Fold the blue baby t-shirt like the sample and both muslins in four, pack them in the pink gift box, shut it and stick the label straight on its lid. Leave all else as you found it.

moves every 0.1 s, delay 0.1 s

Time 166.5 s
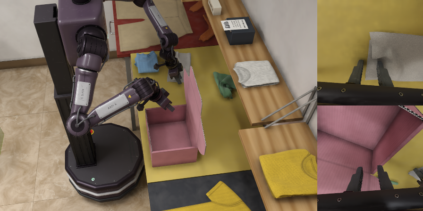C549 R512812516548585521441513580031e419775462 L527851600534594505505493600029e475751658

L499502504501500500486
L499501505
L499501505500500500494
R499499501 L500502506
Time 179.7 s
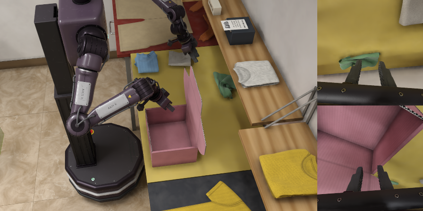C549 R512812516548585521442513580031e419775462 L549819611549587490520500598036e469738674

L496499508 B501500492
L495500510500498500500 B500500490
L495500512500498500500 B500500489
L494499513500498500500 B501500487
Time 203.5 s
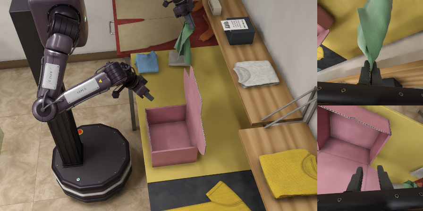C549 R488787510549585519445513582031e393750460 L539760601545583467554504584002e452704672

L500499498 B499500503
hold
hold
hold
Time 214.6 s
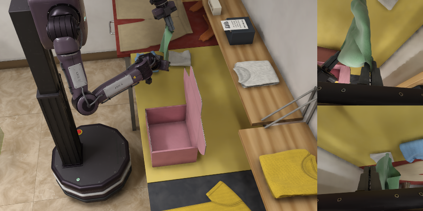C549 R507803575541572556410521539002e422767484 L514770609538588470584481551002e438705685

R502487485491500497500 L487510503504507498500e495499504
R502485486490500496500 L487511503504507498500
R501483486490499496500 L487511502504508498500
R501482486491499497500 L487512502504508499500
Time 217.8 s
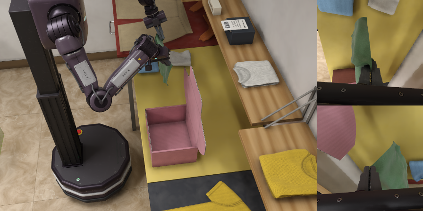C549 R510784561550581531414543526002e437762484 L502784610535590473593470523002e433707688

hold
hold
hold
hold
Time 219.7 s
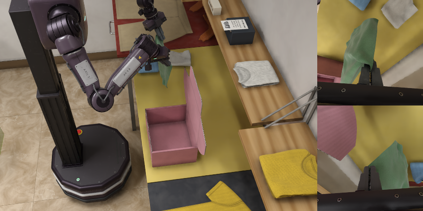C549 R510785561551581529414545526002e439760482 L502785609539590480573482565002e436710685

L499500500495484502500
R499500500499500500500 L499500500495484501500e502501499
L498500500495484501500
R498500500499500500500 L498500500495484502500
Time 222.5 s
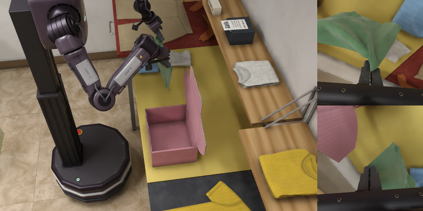C549 R510787561551582524414547522002e440760483 L502787611545589498461522590002e440718680

hold
hold
hold
hold
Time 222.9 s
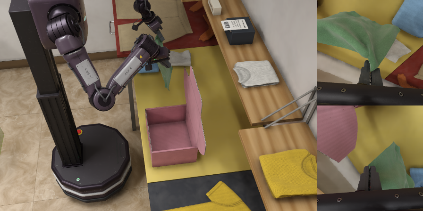C549 R510787561551582524414547522002e440760483 L502787611545589498461522590002e440718680

hold
hold
hold
hold
hold
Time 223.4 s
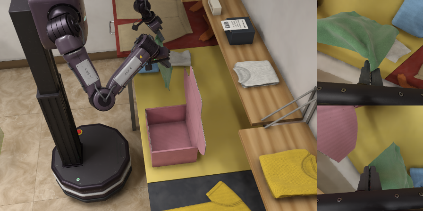C549 R510787561551582524414547522002e440760483 L502787611545589498461522590002e440718680

hold
hold
hold
hold
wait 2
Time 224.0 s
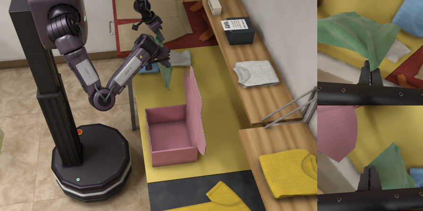C549 R510787561551582524414547522002e440760483 L502787611545589498461522590002e440718680

hold
hold
hold
hold
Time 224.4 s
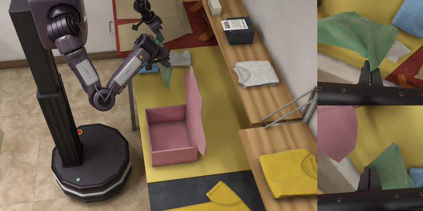C549 R510787561551582524414547522002e440760483 L502787611545589498461522590002e440718680

hold
R498491500502499499500 L499500499500503499500
R498483502505499498500 L499500498501506498500
R498480503506498497500e504493491 L499501496501506498500
R498480503505498497500e507488487 L499501494501506498500e500498501
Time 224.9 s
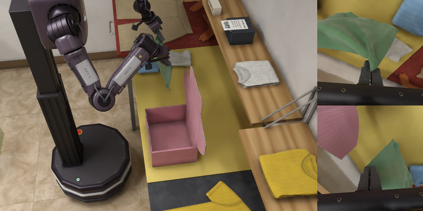C549 R510784561552581528415547523002e440760482 L502787611546589496466522591002e439718681

R499480503505498498500e507490489 L500502493501507498500
R499481504506497498500e505490489 L501502493500507498500
R499482504506497497500e504488487 L500504493500507498500
R498480505506498497500e504491491 L500504491501507498500
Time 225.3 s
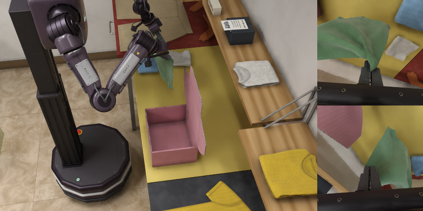C549 R510776563554576536416548524002e443755476 L503788608548587493476521595002e439718681

R497480506505498498500e506494498 L500506488501508497500
R498479506504498499500e510491498 L501509485500510496500
R498477508504498499500e514486497 L501513482500511496500
R497478509504497499500e516484496 L502515479500511496500
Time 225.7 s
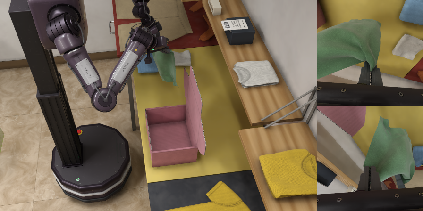C549 R509767565555571543417549525002e445751473 L503792603550585487489521597002e438720681

R497480509504497499500e514484495 L502516479500511496500
R498481508504498499500e511485494 L502515480500511496500
R498485506505498499500e505488493 L501511484500511496500
R498489504504498499500e501492491 L499508490500511496514
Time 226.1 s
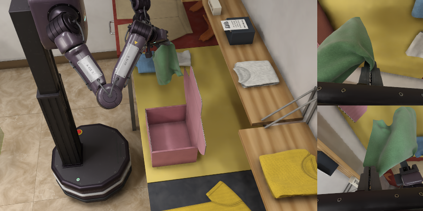C549 R509758569554568549416549525002e451744471 L505798594552583479506521598002e440723678

R499492502503498499500 L498505497501508496510
L498503501500505497522
L497503503500504497500
R500497499501501499500 L497503503500503497533
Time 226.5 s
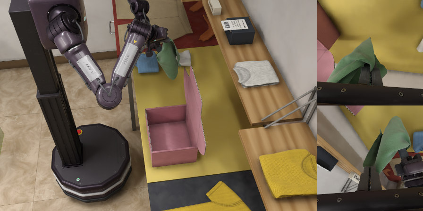C549 R508756570553566553416548524002e451742469 L505800591554579472519521596002e439724679

L496503503500503498500
R499496499 L496503504501504497534
L494504505502506494500
L493502506502508492524
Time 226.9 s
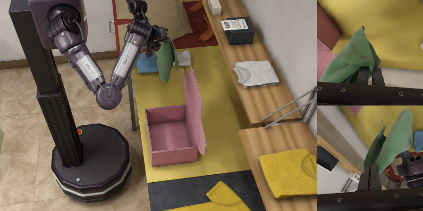C549 R509756570554565553416549525002e451742469 L505800592556577469526520595014e436723682

L490501509503509491500
L487503512503510490500
L483504515503510490500
L481504518502509490500
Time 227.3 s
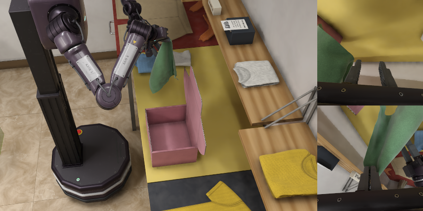C549 R508756570554565553416549525002e451742468 L501802595561570464540512591038e429723687

L480505520502509490500e477495513
L480505519503509490503
L487503511
L494501504500502498500
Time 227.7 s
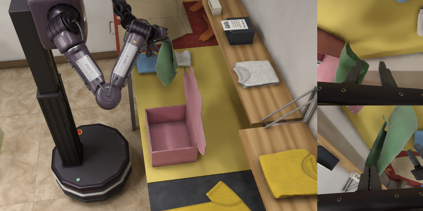C549 R508756570554565553416549525002e451742468 L493804604566562458553501585038e418721693

hold
L500500499
hold
hold
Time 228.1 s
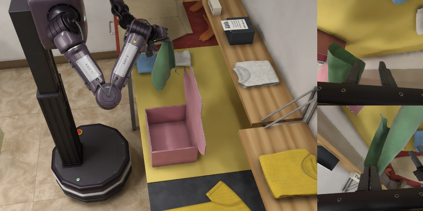C549 R509756570554565553416549525002e451742469 L492804605566561457555500584038e417721693

hold
hold
hold
hold
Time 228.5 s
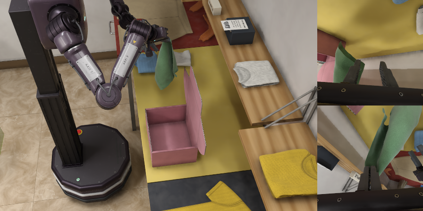C549 R508756570554565553416549525002e451742468 L492804605566561457555500584041e417721693

hold
hold
hold
hold
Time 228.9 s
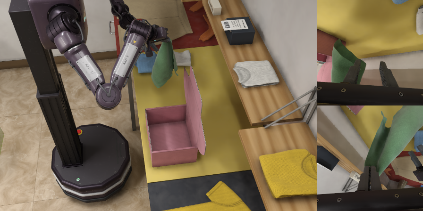C549 R508756570554565553416549525002e451742468 L492804605566561457555500584041e417721693

hold
hold
hold
hold
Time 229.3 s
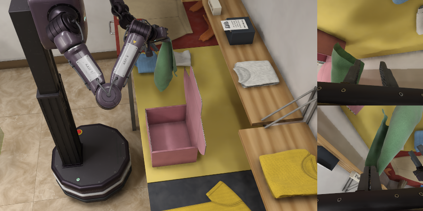C549 R508756570554565553416549525002e451742468 L492804605566561457555500584041e417721693

hold
hold
hold
hold
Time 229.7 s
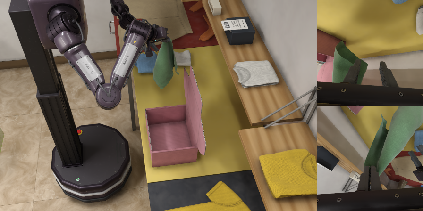C549 R508756570554565553416549525002e451742468 L492804605566561457555500584041e417721693

hold
hold
hold
hold
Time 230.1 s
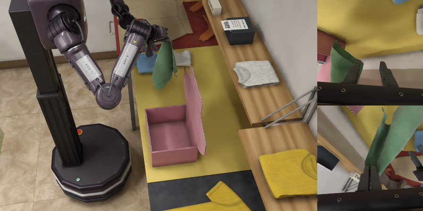C549 R508756570554565553416549525002e451742468 L492804605566561457555500584041e417721693

hold
hold
hold
hold
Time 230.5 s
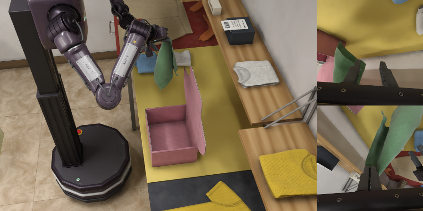C549 R508756570554565553416549525002e451742468 L492804605566561457555500584041e417721693

hold
hold
hold
hold
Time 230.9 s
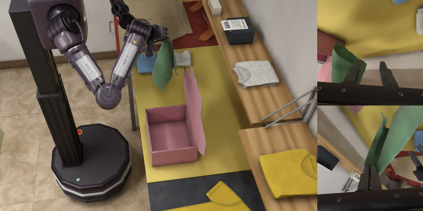C549 R508756570554565553416549525002e451742468 L492804605566561457555500584041e417721693

hold
hold
hold
hold
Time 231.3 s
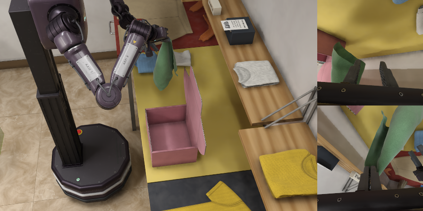C549 R508756570554565553416549525002e451742468 L492804605566561457555500584041e417721693

hold
hold
hold
hold
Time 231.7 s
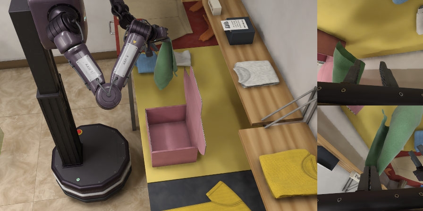C549 R508756570554565553416549525002e451742468 L492804605566561457555500584041e417721693

hold
hold
hold
hold
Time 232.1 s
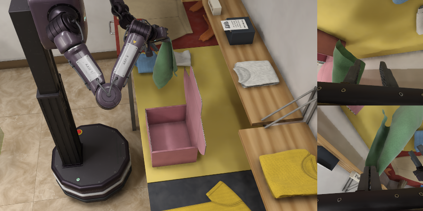C549 R508756570554565553416549525002e451742468 L492804605566561457555500584041e417721693

hold
hold
hold
hold
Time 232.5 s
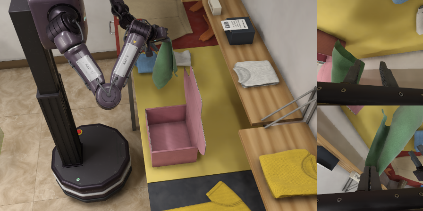C549 R508756570554565553416549525002e451742468 L492804605566561457555500584041e417721693

hold
hold
hold
hold
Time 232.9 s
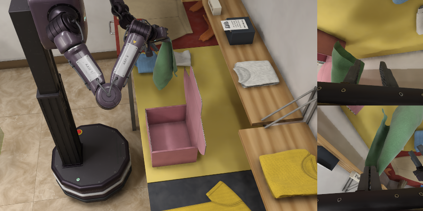C549 R508756570554565553416549525002e451742468 L492804605566561457555500584041e417721693

hold
hold
hold
hold
